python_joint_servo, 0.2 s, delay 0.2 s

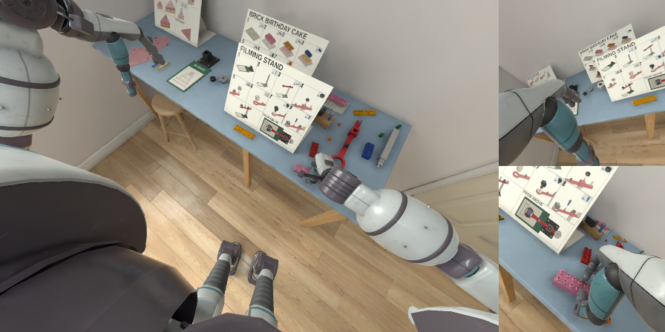R joints 46 54 -65 131 8 -77 82, 493 -147 17, 1 9 -100, 99 -12 0, 10, tips 24 37 133, 26 80 135, 9 54 93. L joints 16 56 30 136 61 -96 24, 493 449 343, 0 0 -100, -100 0 0, 119, tips 21 14 152, 30 -130 154, 6 -130 154. Torso joints 495. Base. Camera 162 19 679, 39 13 -91, 31 -95 0
right.servo_j([0.796, 0.940, -1.142, 2.295, 0.131, -1.345, 1.438])
right.gripper.move(0.010)
right.move_thumb(0.024, 0.037, 0.133)
right.move_index(0.026, 0.080, 0.135)
right.move_middle(0.009, 0.054, 0.093)
left.servo_j([0.279, 0.986, 0.521, 2.367, 1.067, -1.677, 0.418])
left.gripper.move(0.119)
left.move_thumb(0.021, 0.014, 0.152)
left.move_index(0.030, -0.130, 0.154)
left.move_middle(0.006, -0.130, 0.154)
torso.move(0.495)
base.move(0.000, 0.000, 0.000)

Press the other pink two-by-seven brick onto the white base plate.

right.servo_j([0.796, 0.941, -1.140, 2.298, 0.132, -1.347, 1.437])
right.gripper.move(0.012)
right.move_thumb(0.024, 0.035, 0.134)
